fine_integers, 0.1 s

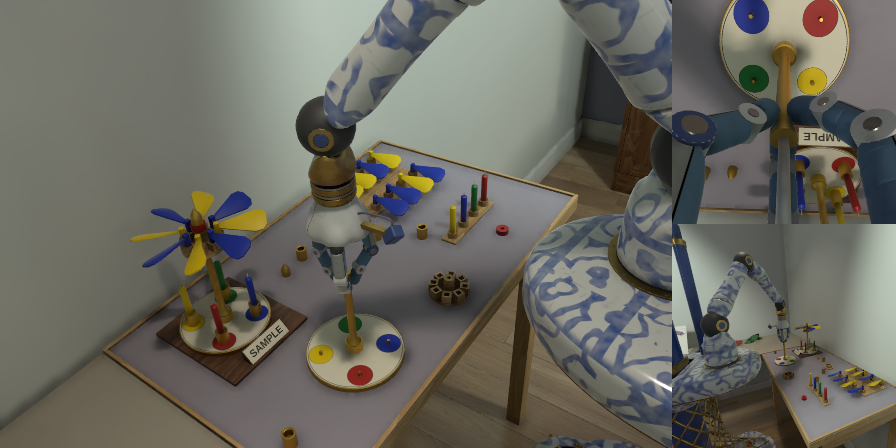R 403 277 159, 0 0 -100, 34 94 0, 7, tips 0 -12 146, 11 4 145, -9 5 145. Base. Camera -123 721 761, 62 -52 -59, -69 -71 -10
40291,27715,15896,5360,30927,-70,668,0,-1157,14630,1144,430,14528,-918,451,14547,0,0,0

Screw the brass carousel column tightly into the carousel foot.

40155,28046,15825,12808,28668,-83,0,0,51,14022,-519,-122,13596,-288,-88,14167,-2,12,2
